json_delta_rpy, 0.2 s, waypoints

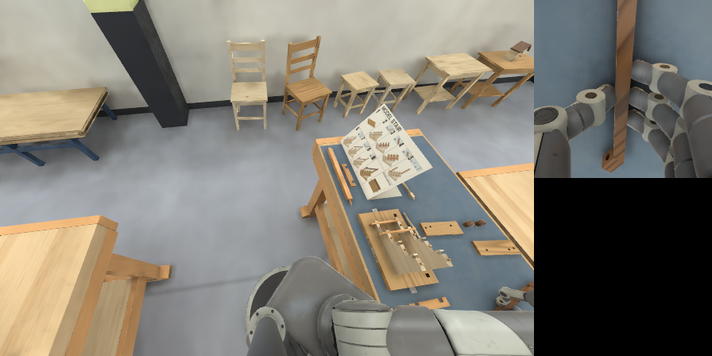R 523 -536 24, 0 -1 -100, -47 -88 1, 8, tips 0 -18 175, 30 14 178, 0 14 178, -30 14 178. Base. Camera -5 199 868, 42 33 -84, 62 -78 0

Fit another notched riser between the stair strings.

{"arm": {"position": {"x": 0.0, "y": 0.1, "z": 0.2}, "grip": 0.06, "thumb": {"thumb_x": 0.0, "thumb_y": -0.8, "thumb_z": 0.0}, "index": {"index_x": 0.0, "index_y": 1.0, "index_z": 0.0}, "middle": {"middle_x": 0.0, "middle_y": 1.0, "middle_z": 0.0}, "ring": {"ring_x": 0.0, "ring_y": 1.0, "ring_z": 0.0}}, "base": {"forward": 0.2, "left": 0.0, "turn_left": 0.0}}
